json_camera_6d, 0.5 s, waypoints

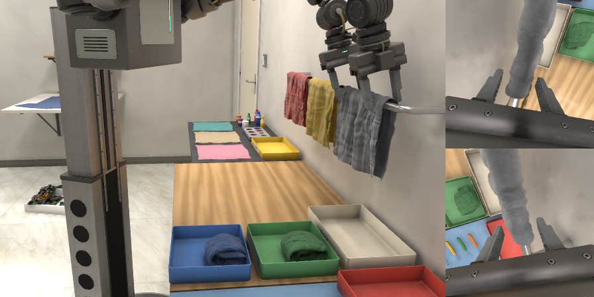R 369 -110 858, 27 92 29, 96 -29 3, 57. L 351 -160 1031, 28 95 16, -96 28 -3, 57. Base. Camera 537, 1 -96 -28
{"right": {"position": [0.369, -0.110, 0.858], "rotation": [-0.117, -0.267, 0.957, 0.956, -0.292, 0.035], "gripper": 0.057}, "left": {"position": [0.351, -0.160, 1.031], "rotation": [0.079, 0.148, -0.986, -0.958, 0.284, -0.034], "gripper": 0.057}, "base": [0.000, 0.000, 0.000]}

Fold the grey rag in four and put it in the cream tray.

{"right": {"position": [0.369, -0.109, 0.859], "rotation": [-0.116, -0.267, 0.957, 0.956, -0.292, 0.035], "gripper": 0.040}, "left": {"position": [0.351, -0.158, 1.032], "rotation": [0.078, 0.147, -0.986, -0.958, 0.285, -0.034], "gripper": 0.040}, "base": [0.000, 0.000, 0.000]}
